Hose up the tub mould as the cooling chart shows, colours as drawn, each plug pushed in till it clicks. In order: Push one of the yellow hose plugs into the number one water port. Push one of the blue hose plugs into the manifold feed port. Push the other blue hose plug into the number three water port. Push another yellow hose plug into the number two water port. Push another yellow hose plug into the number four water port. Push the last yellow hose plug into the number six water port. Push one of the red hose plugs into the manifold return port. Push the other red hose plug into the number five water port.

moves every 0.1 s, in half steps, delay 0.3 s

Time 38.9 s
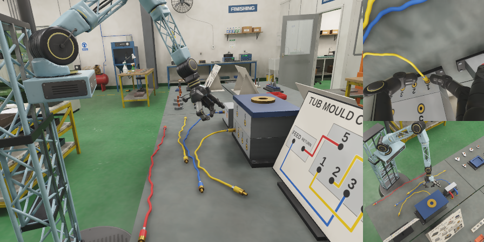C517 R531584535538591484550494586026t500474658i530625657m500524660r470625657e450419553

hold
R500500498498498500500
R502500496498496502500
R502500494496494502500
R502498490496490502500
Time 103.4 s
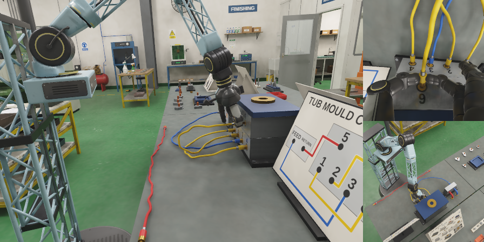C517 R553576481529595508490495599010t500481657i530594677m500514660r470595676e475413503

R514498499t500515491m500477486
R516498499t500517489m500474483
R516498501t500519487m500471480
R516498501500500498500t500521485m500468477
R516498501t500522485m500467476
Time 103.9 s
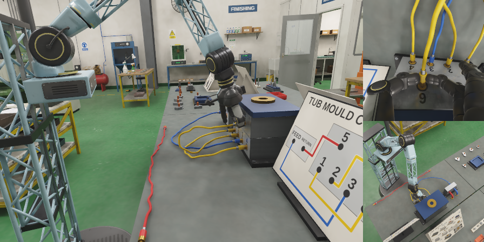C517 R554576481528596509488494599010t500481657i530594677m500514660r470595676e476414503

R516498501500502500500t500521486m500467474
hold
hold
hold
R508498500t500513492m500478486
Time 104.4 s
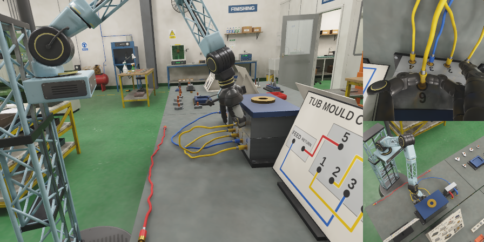C517 R554576481528596509487494599010t500481658i530594677m500514660r470595677e476415503

R502498500t500502499m500495498
R500498500500504498500t500499500m500500501
R498500500500504496500m500501500
R496502502502506492500t500499500m500501500
R494504502502506490500t500499500m500501500
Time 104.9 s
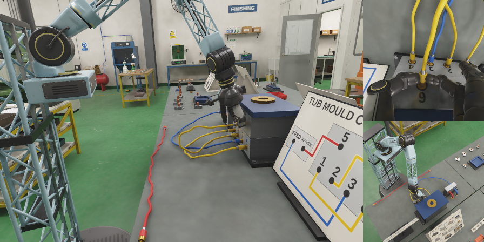C517 R554576481529595509487495599010t500480658i530594677m500514660r470594677e476414503

R490504500502506490500t500495500m500504500
R488502503502504490500m500504499
R488502501502504490500t500495500m500504499e497492482
R484506501502504490500t500499500
R484508501501504488500t500501500
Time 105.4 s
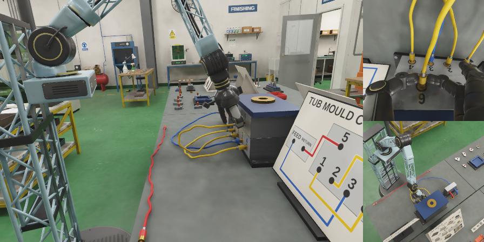C517 R552576481537593509490495599018t500477658i530594677m500518660r470594677e475410493

R486506503501504486500t500504500i500529482r500528482
R494500500500504490500t500506500i500531480m500496500r500530480
R500498498
Rt500504500i500509492m500496500
R502502500t500503500m500501500
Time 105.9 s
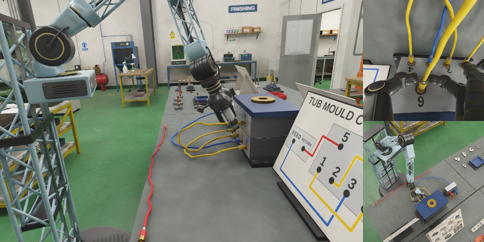C517 R549577481546589508493494600019t500478658i530616665m500520660r470614665e474412504

R502500502t500503500m500501500
R504498500t500503500
R506496500t500504500
R510494500t500504500
R514492499t500499500
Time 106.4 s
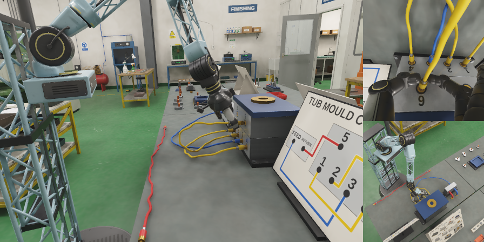C517 R550577481546589508493495600012t500483658i530625657m500518660r470624657e474413505

R518492501t500504497i500497503m500489495r500498502
R518494501t500512492i500493506m500476487r500496504
R516496499t500520486i500493506m500466477r500493506
R512496499t500521486i500492506m500466476r500492506
R512496501i500492506r500492506
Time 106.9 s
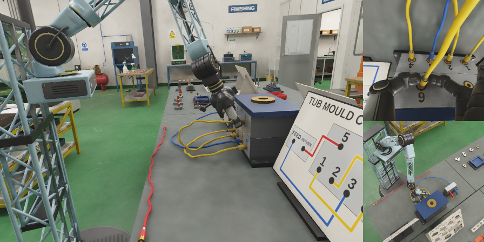C517 R553576481546589508493495600012t500484658i530622659m500519660r470623658e475412502

R512496501i500492506r500492506
Ri500492505r500492505
Ri500492505r500492505
Ri500492505r500492505
Rt500517490i500494503m500472483r500494503
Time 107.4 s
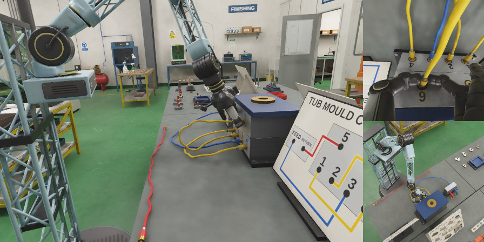C517 R553576481546589507494495600011t500484657i530610668m500518659r470611668e475412502

R500500502t500507497i500501500m500488495r500500499
R490506502t500499500i500505497m500499500r500504497
R486508501m500499500r500505497
R488504499500500500500m500500499
R494500498t500500499m500500499
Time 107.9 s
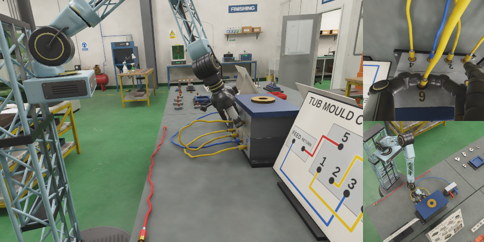C517 R553576481546588508493495600012t500483658i530606671m500519660r470605670e475412503

Rt500498499m500502499
Rt500496499m500503499
hold
Rt500497500i500504497m500501500r500505497
Rt500497501i500510493m500500501r500509494
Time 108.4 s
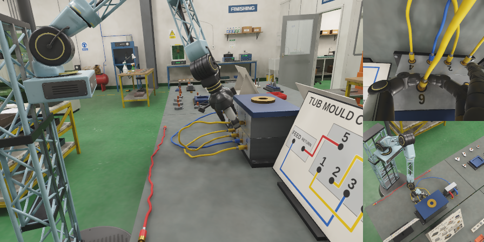C517 R551577481546588508493495600016t500481657i530608669m500521659r470608669e475413504

Rt500499501i500516488r500516489
R496500500t500500501r500512491
R490498502t500503500i500504496m500497499r500505496
R488498503t500500501i500502498m500499500r500502498
R488498503m500499500
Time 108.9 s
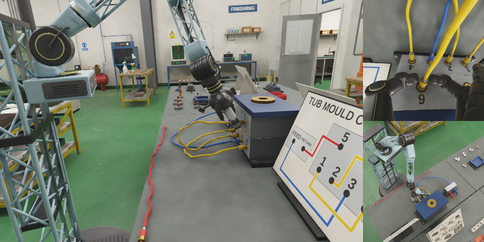C517 R551577481546588508493495600021t500478657i530623659m500522660r470622659e475413504

Rt500499500
Rr500501499
hold
Rt500503500m500497500
Rt500505500m500495500
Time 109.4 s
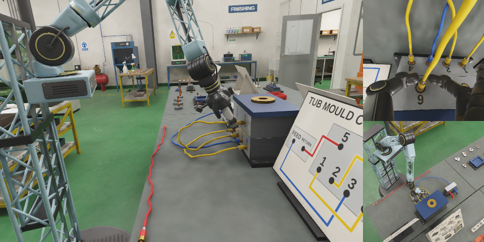C517 R549577482546588508493495600019t500478658i530625657m500520660r470624657e474412505

hold
Rt500504500m500495500
Rt500503500m500495500
Rt500503500m500500501
Rt500501499m500496498
Rt500509494i500495504m500484491r500496504
Rt500516489i500493506m500473482r500493506
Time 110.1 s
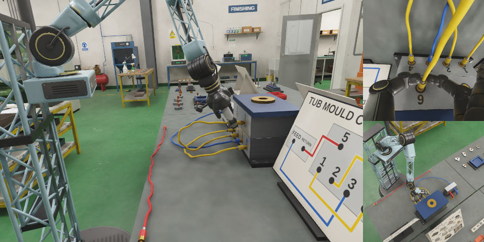C517 R549577482546588508493495600008t500483658i530625657m500514660r470624657e474412505

Rt500519487i500493506m500469478r500493506
Rt500519487i500492506r500492506
Rt500518489i500492506m500471480r500492506
Rt500515492i500492506m500476485r500492506
Rt500512494i500492505m500481489r500492505
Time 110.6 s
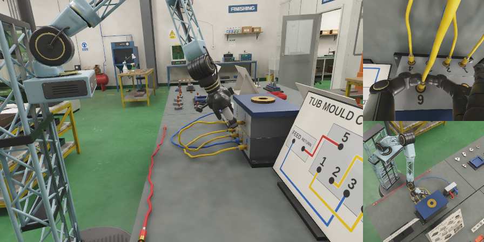C517 R549577482546588508493495600003t500485656i530618662m500512658r470618662e474412505

Rt500509496i500492505m500485492r500492505
R504502500t500510495i500492505m500484491r500492505
R506502498i500492505m500484491r500492505
R510502498t500512493i500493504m500480488r500492504
R512500497t500514492i500496502m500477486r500495502
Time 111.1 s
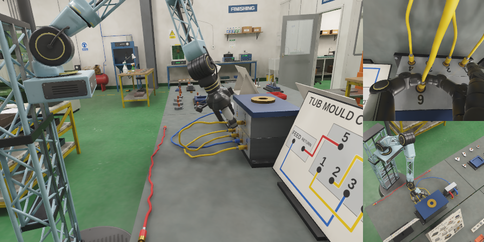C517 R549577482546588508493495600004t500485657i530606671m500512659r470606670e474412505

R516498499t500517490m500474483r500497501
R520496499t500518489i500499500m500471481r500497501
R524496501t500520488i500499500m500469478r500497501
R530496501t500521487i500498500m500467477
R534496502i500497501
